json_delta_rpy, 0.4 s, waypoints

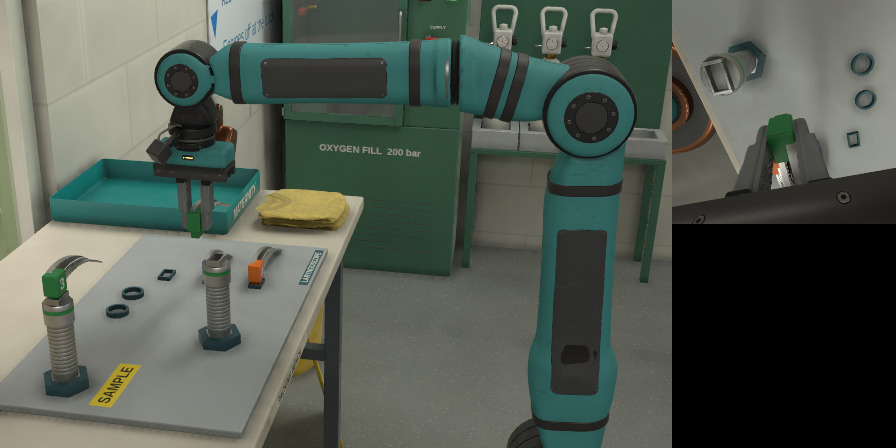R 620 67 181, 0 -1 -100, 100 4 0, 20. Camera 95 1266 701, 23 -90 -38, -97 -25 1

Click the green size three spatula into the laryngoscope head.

{"arm": {"position": {"x": -50.8, "y": 55.5, "z": 6.3}, "rotation": {"roll": 0.4, "pitch": 0.1, "yaw": -0.9}, "grip": 0.00}}
